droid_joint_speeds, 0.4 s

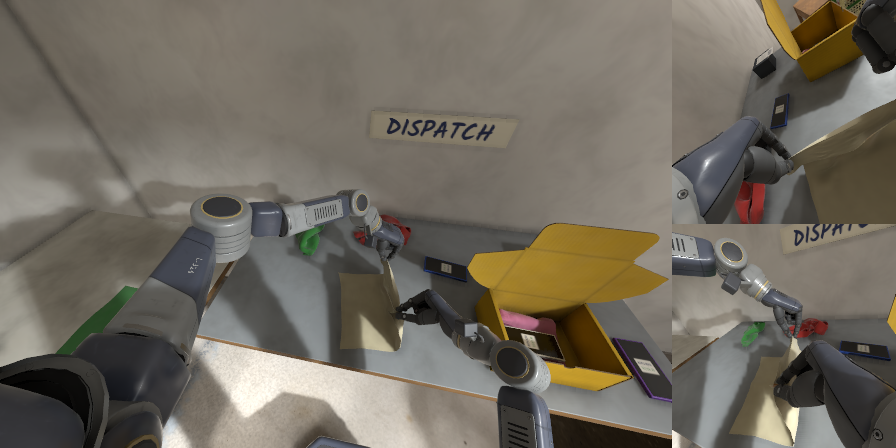R joints -22 -9 30 115 51 -65 5, 427 -89 139, 7 75 -66, 99 -1 10, 0, tips 15 38 126, 16 52 126, 7 45 63, -10 43 56, -22 42 51. L joints 5 83 -104 44 123 -46 -48, 610 -54 117, 0 0 -100, -30 95 0, 0, tips 15 -41 125, 16 -54 126, 6 -45 63, -10 -43 56, -22 -42 51. Torso joints 617. Base. Head 10 42. Camera 116 14 685, 73 13 -67, 17 -98 0

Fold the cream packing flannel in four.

[0.00, 0.00, 0.00, -0.01, 0.00, -0.01, -0.01, 1.00, 0.000, 0.000, 0.000, 0.000, 0.000, 0.000, 0.000, 0.000, 0.000, 0.000, 0.000, 0.000, 0.000, 0.000, 0.000, -0.02, -0.01, 0.00, -0.02, 0.00, 0.00, 0.00, 1.00, 0.000, 0.000, 0.000, 0.000, 0.000, 0.000, 0.000, 0.000, 0.000, 0.000, 0.000, 0.000, 0.000, 0.000, 0.000, 0.000, 0.000, 0.000, 0.000, 0.00, 0.00]
